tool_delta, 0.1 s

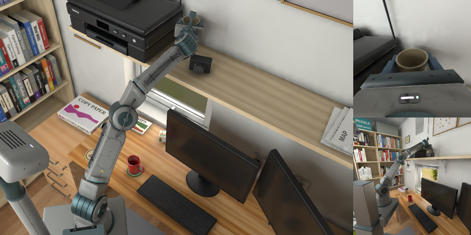R 99 738 1241, 12 16 98, 99 2 -13, 75. Camera 2346, 4 73 68, 100 -5 0

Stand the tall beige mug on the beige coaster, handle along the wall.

R501499499500500500490
